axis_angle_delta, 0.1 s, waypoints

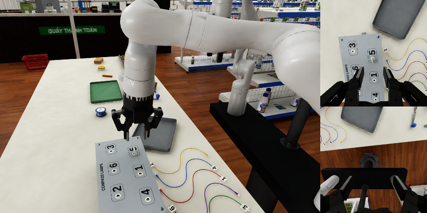R 363 -99 304, 0 0 -100, 0 -100 0, 85. L 703 184 173, 6 -15 -99, -100 -4 -5, 45. Camera 737 670 528, -18 -86 -48, -98 19 2

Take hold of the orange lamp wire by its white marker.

left position: 0.4 0.0 -0.4; rotation: 0.00 0.00 1.00 4.0
